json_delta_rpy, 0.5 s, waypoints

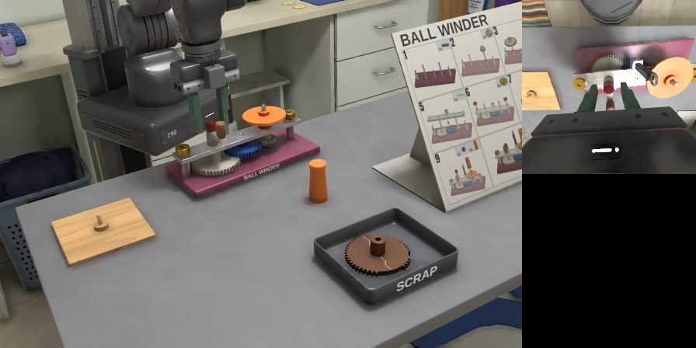R 454 -207 110, 0 0 -100, 30 95 0, 42. Camera 1176 -895 543, -58 65 -48, 77 63 -7

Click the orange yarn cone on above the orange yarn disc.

{"arm": {"position": {"x": 60.3, "y": 9.3, "z": 36.0}, "rotation": {"roll": 0.0, "pitch": -0.1, "yaw": 0.0}}}
